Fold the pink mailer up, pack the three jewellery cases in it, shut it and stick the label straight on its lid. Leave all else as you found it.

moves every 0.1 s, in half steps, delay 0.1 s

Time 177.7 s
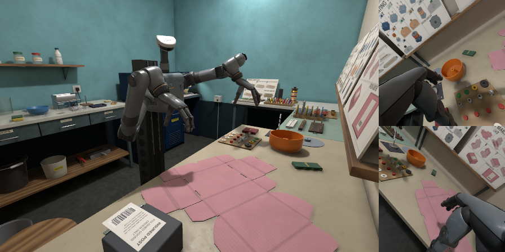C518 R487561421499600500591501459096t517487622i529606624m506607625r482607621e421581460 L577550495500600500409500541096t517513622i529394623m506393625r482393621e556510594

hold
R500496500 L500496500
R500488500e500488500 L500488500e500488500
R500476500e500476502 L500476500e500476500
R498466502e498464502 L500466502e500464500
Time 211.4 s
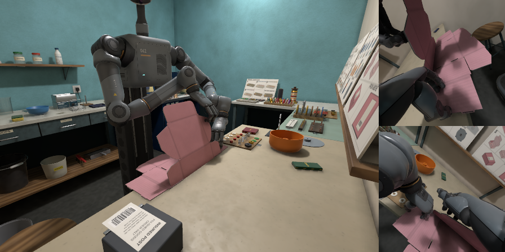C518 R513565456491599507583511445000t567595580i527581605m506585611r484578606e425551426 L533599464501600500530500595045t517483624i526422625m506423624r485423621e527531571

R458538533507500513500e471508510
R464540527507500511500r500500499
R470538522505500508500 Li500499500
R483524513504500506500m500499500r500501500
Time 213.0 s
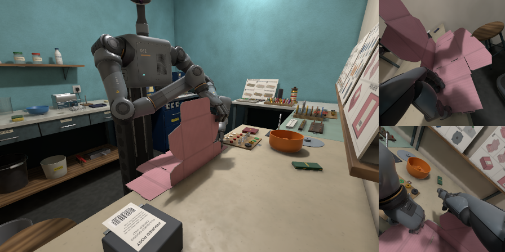C518 R527563446495600503584506445000t567595580i527581605m506585611r484579605e433547422 L533599464501600500530500595044t517484624i526423625m506423624r485423621e527530571

R542512469498500496500 Lt502494499
R540516471498500496500
R538518473
R532518474498498498500
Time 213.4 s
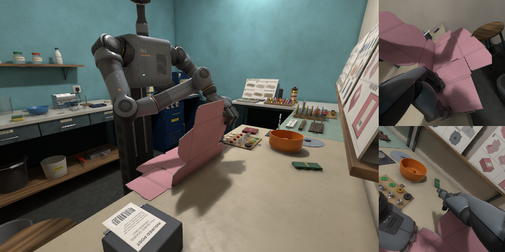C518 R536565439498600502584503445000t567595580i527581605m506585611r484579605e437545421 L533599464501600500530500595045t517484623i526423624m506423624r485423621e527531571

R528518478498498498500e507490488 Lt501493500
R528518478498498496500
R526516480498496498500 Li500502501
R515512487
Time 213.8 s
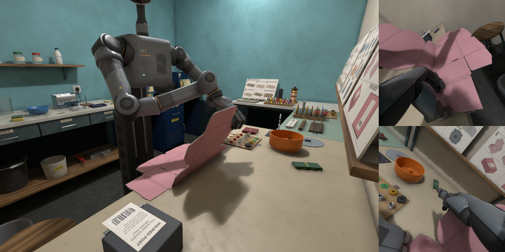C518 R542568434499600500585501447000t567595580i527581605m506585611r484579605e439543419 L533599464500600499530500595045t517484623i526423624m506423624r485423621e527530571

hold
Lt501492500
hold
hold
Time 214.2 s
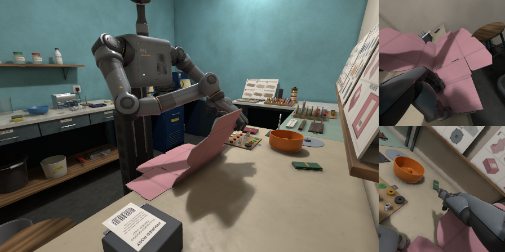C518 R544569433500600500585500448000t567595580i527581605m506585611r484579605e439542419 L533599464500600499530501596045t517484623i526424625m506423624r485423621e527530571

Lt501492500i500501500
R506504496
hold
Lt501492500i500501499
R504502496
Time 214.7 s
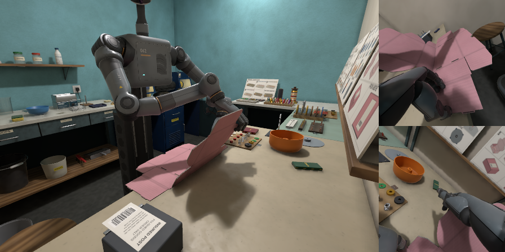C518 R544570433500600500585500448000t567595580i527581605m506585611r484579605e439542419 L533598464500600499530501596044t517484624i526423625m506423624r485423621e527530571

hold
hold
R519484487 Lt501495500i500497500m500497500r500498500
R532462478 L498526504t501496500
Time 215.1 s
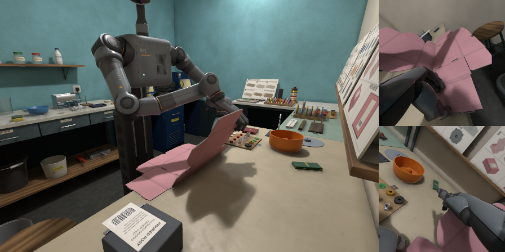C518 R544569432499600500585500448000t567595580i527581605m506585611r484579605e439542419 L533599464501600500529499596043t517483624i526424624m506423624r485423621e527531571

R536452475502498500500 L498506504t501497500i500496500m500496500r500498500
R530452478 L498484502
R504446496502502502500 L498464500t501500500
R475442518502504504500 L498452500t500504500m500501500
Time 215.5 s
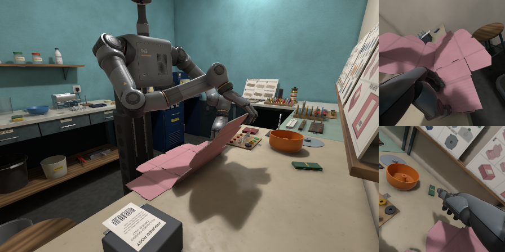C518 R551559427499600501585501448000t567595580i527581605m506585611r484579605e446538417 L533596464500600500530500596045t518480624i527420624m506419624r485421621e527530572

R455446535502506504500 L496468502t499505500i500501501
R447458542502506504500
R439478546502502504500e482514505 Li500501500
R430496551e470522504
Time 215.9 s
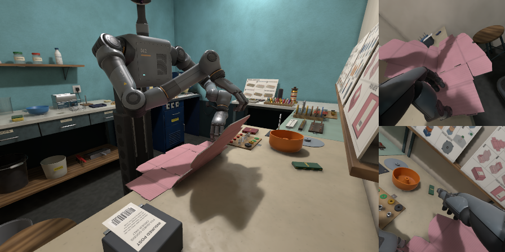C518 R541548435497600503583504445000t567595580i527581605m506585611r484579605e447538419 L533591464500600499530501596048t517485624i526421625m506420624r485421621e528527573

R424504555e465528512 Lt500501500
R428504553e467524514
R456502533
R485504511
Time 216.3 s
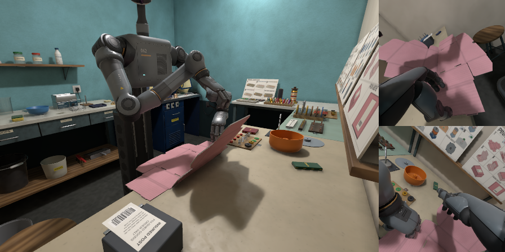C518 R526548447497600503584504445000t567595580i527581605m506585611r484579605e439543420 L533591464500600499530501596049t517486624i526421624m506420624r485421621e528527573

hold
hold
R500500500
hold
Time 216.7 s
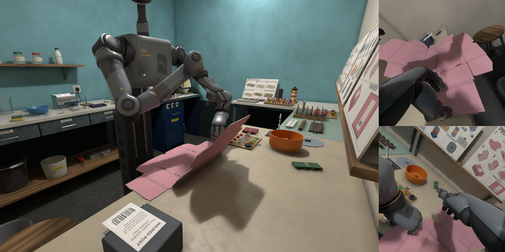C518 R526548447496600503584505445000t567595580i527581605m506585611r484579605e439544421 L533591464500600499530501596049t517486624i526421624m506420624r485421621e528527573

R496498502
R496498504 L498500500
R496498502
hold
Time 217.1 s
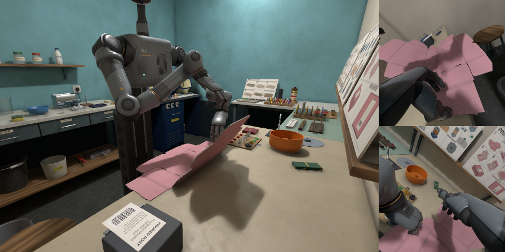C518 R525547448496600503584505445000t567595580i527581605m506585611r484579605e439544421 L533591464500600499530501596049t517486624i526421624m506420624r485421621e528527573

hold
hold
B495500500
B481500500
B466500500
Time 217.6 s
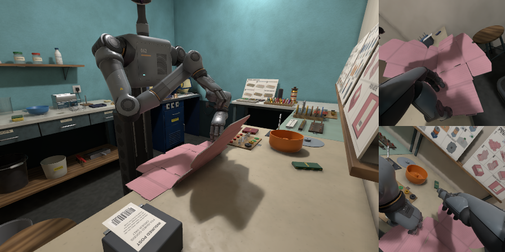C518 R524548448495600503584506445000t567595580i527581605m506585611r484579605e438544421 L532591465499600499530501596049t517486624i526421624m506420624r485421621e527527574

R489494509 B458500500
B459500500
L498498502 B468500500
B483500500
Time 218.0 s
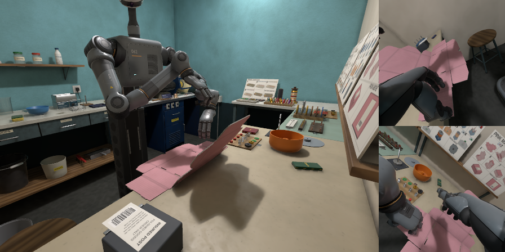C518 R508547460496600502584504445000t567595580i527581605m506585611r484579605e425544431 L516590477500600499530501596049t517486624i526421624m506420624r485421621e514527584

hold
hold
hold
hold
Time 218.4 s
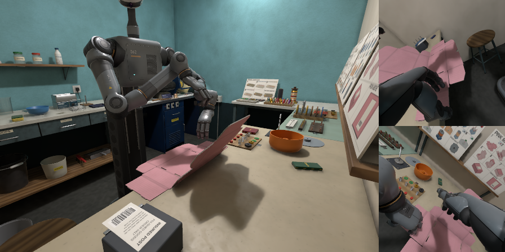C518 R508548460495600503584505445000t567595580i527581605m506585611r484579605e421544434 L516591477499600499529501596049t517486624i526421624m506420624r485421621e511527586

hold
hold
hold
hold
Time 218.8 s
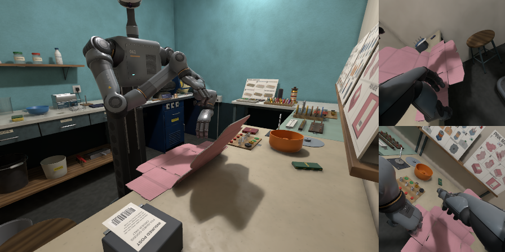C518 R507547461496600503584505445000t567595580i527581605m506585611r484579605e422544434 L516591477500600499530501596049t517486624i526421624m506420624r485421621e511527586

Rt505494503i500502504m500500501
Rt512469520i500509514m500503504r500503504
Rt500437537i501520517m500510509r499511511
Rt466414541i501519514m500517512r499517513
